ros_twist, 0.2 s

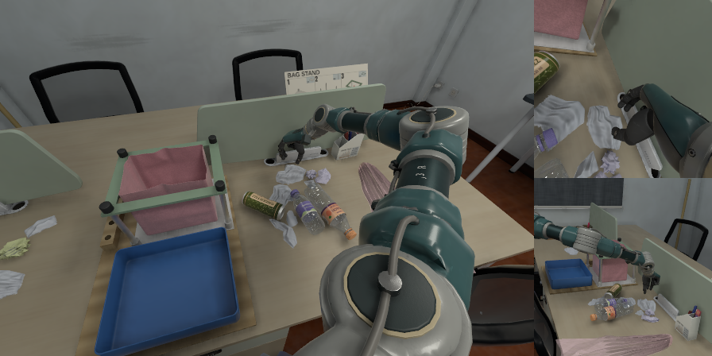R 458 -626 849, 0 0 -100, 100 10 0, 40, tips 15 19 125, 24 74 126, 6 75 125, -10 40 66, -22 39 59. Base. Head -50 45. Camera 104 -69 1403, 45 -54 -71, -76 -64 0

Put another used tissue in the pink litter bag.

twist: {linear: {x: -0.008, y: -0.022, z: -0.086}, angular: {x: -0.01, y: -0.03, z: -0.04}}
gripper: {position: 0.040}
thumb: {thumb_x: 0.000, thumb_y: 0.000, thumb_z: 0.000}
index: {index_x: 0.000, index_y: 0.000, index_z: 0.000}
middle: {middle_x: 0.000, middle_y: 0.000, middle_z: 0.000}
ring: {ring_x: 0.000, ring_y: 0.000, ring_z: 0.000}
little: {little_x: 0.000, little_y: 0.000, little_z: 0.000}
cmd_vel: {linear: {x: 0.000, y: 0.000}, angular: {z: 0.00}}
head: {pan: 0.00, tilt: 0.00}
